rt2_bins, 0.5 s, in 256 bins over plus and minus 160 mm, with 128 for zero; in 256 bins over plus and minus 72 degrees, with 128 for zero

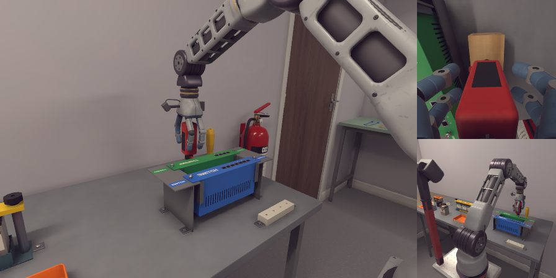R 944 -4 159, 1 -1 -100, 99 -16 1, 66, tips 19 -41 147, 18 41 147, -18 41 147, -18 -41 147. Base. Camera 336 412 377, 74 -61 -27, -63 -78 3

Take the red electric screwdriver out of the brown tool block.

0 128 128 113 128 128 128 150 128 134 128 128 122 128 128 122 128 128 134 128 128 128 128
